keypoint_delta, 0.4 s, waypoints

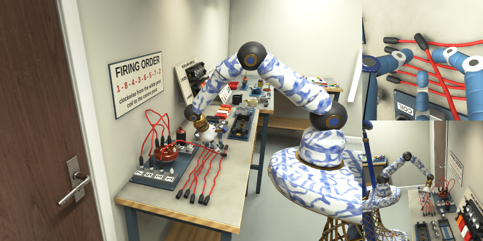R 160 545 1015, 47 82 32, -66 57 -48, 30, tips 0 -23 146, 20 11 146, -20 11 147. Base. Camera 623, -1 37 93, 100 3 0

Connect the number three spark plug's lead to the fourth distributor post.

R528553518499499502505495508t500500500i500500500m500500500 B500500500
